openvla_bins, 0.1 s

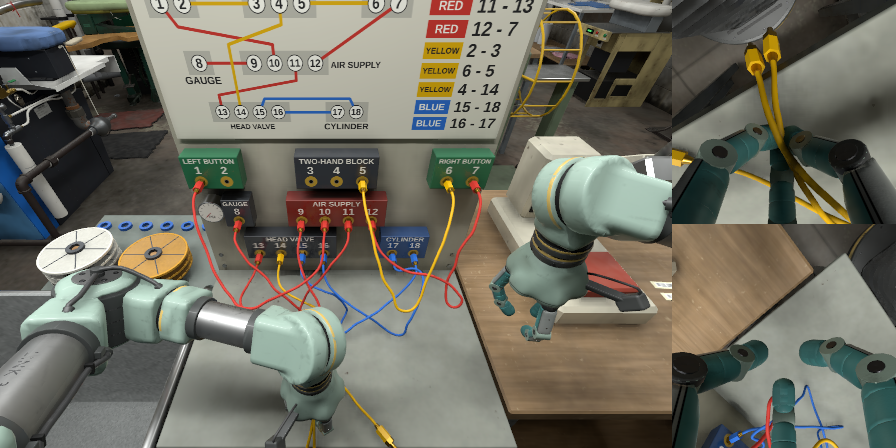R 291 141 506, 13 72 68, -93 32 -16, 28, tips 0 -22 147, 19 11 147, -19 11 147. L -35 323 561, 0 75 67, -100 0 0, 0, tips 0 5 147, 6 -4 148, -4 -4 148. Base. Head 0 40. Camera 1535, 0 -76 -65

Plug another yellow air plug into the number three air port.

128 128 128 128 128 128 50 128 128 128 128 128 128 128 128 128 124 119 124 128 132 131 38 128 128 128 128 128 128 128 128 128 128 128 128 128 128
